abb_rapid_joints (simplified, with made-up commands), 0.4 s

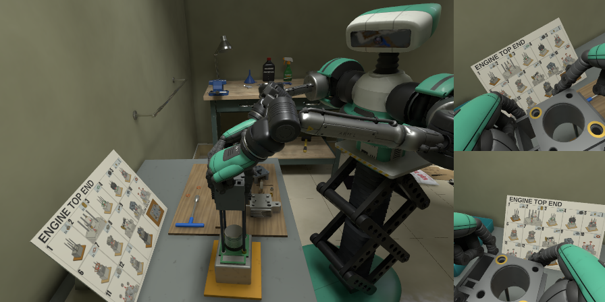R joints 89 5 -72 76 40 -77 105, 620 133 311, 24 51 -82, 90 -43 0, 89, tips 15 -1 125, 23 104 125, 5 102 125, -10 43 56, -22 41 51. L joints 102 40 -85 59 107 -66 -3, 655 201 310, -12 -23 -97, -90 44 1, 39, tips 14 -10 125, 14 -84 125, 6 -45 62, -10 -43 56, -22 -41 51. Torso joints 280. Base. Camera 811 669 646, -28 -85 -44, -94 33 -4
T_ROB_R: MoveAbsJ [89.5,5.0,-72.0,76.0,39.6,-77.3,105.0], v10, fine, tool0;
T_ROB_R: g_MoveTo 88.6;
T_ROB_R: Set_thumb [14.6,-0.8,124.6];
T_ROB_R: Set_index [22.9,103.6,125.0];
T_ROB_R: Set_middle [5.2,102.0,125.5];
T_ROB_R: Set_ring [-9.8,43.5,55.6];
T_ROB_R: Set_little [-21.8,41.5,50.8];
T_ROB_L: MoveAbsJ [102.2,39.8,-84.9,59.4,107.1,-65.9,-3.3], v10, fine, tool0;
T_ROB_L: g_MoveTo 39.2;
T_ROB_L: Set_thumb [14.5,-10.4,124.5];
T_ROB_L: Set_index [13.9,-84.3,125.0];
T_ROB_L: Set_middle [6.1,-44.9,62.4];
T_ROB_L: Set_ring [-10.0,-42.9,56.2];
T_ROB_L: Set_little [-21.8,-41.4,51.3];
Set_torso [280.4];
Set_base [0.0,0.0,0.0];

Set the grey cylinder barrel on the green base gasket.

T_ROB_R: MoveAbsJ [88.7,5.6,-72.2,77.2,39.0,-77.2,105.5], v20, fine, tool0;
T_ROB_R: g_MoveTo 74.0;
T_ROB_R: Set_thumb [18.4,44.3,119.6];
T_ROB_R: Set_index [22.4,81.2,129.0];
T_ROB_R: Set_middle [6.2,76.4,124.2];
T_ROB_R: Set_ring [-9.9,43.7,55.3];
T_ROB_R: Set_little [-21.4,41.5,50.8];
T_ROB_L: MoveAbsJ [101.3,40.8,-84.8,61.0,106.6,-64.8,-3.1], v20, fine, tool0;
T_ROB_L: g_MoveTo 24.3;
T_ROB_L: Set_thumb [17.1,-53.4,113.4];
T_ROB_L: Set_index [20.2,-39.2,112.2];
T_ROB_L: Set_ring [-10.2,-42.8,55.9];
T_ROB_L: Set_little [-21.1,-40.6,52.0];
